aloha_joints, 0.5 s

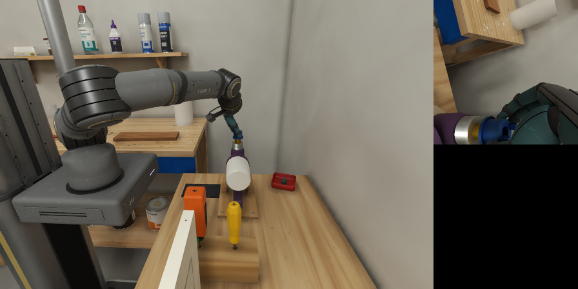R joints 52 67 93 109 -47 46 -67, 465 193 241, 40 12 -91, -29 96 0, 24, tips 13 21 104, 18 57 105, 4 57 105. Torso joints 564. Base. Camera 452 -501 486, -8 92 -38, 100 7 -2
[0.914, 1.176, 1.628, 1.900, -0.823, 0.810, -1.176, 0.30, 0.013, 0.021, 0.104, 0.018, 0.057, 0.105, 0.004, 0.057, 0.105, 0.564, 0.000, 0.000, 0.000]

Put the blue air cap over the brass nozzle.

[0.908, 1.209, 1.596, 1.919, -0.870, 0.782, -1.169, 0.11, 0.013, 0.030, 0.102, 0.018, 0.051, 0.103, 0.004, 0.054, 0.104, 0.564, 0.000, 0.000, 0.000]
